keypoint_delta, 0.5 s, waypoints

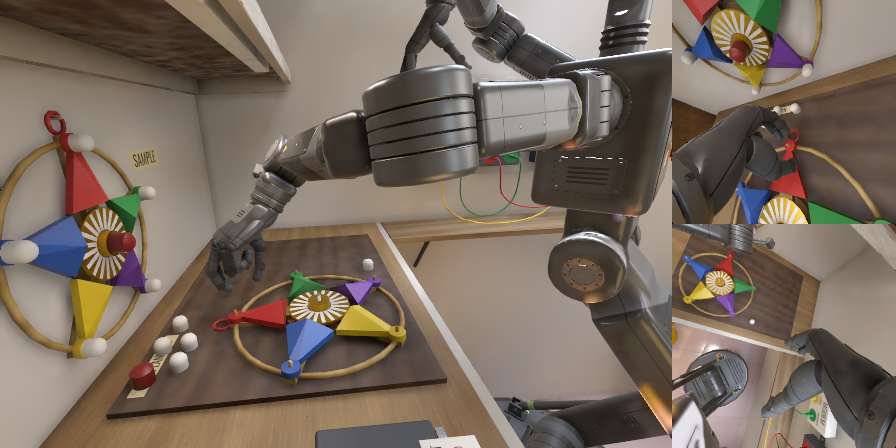R 214 -61 741, 40 91 -7, -89 40 23, 96, tips 15 -12 123, 21 106 124, 4 106 125, -13 107 122, -28 104 102. L -177 266 520, 1 100 0, 84 0 54, 38, tips 15 -20 124, 24 -73 125, 6 -73 126, -10 -41 66, -21 -39 59. Base. Camera 1211, -1 31 95, 100 4 0

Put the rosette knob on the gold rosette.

R500500501 L396518345495501512504501486t500500500i500500500m500500500r500500500l500500499 B500500500
